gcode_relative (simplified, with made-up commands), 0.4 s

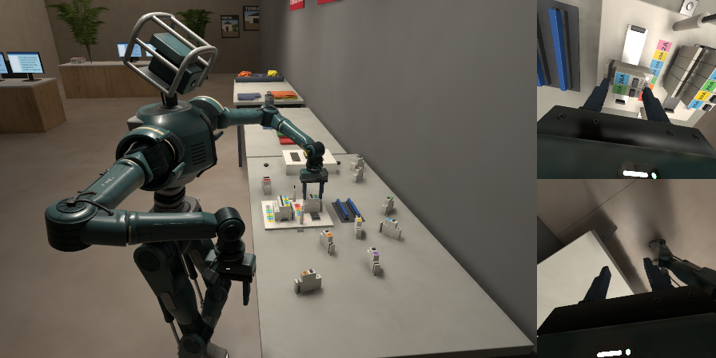R 331 -413 146, -1 -1 -100, -100 0 1, 58. L 483 280 79, 0 -1 -100, -96 -26 0, 58. Base. Camera 534 -1012 752, -17 89 -42, 98 18 0

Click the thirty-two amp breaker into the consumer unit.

T2 G91 G1 X15.0 Y-58.7 Z26.9 A0.1 B-0.4 C-17.2 S58.0
